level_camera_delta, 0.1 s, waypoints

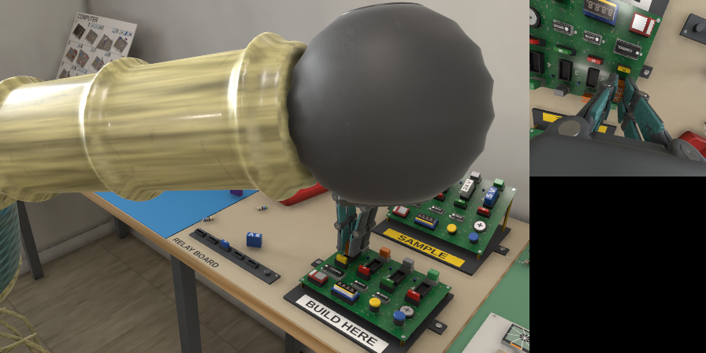R 158 494 708, 0 100 0, -73 0 68, 12. Base. Camera 556, 0 46 89, 100 0 0

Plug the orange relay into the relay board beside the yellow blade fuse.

R499507501500499500495 B501500500
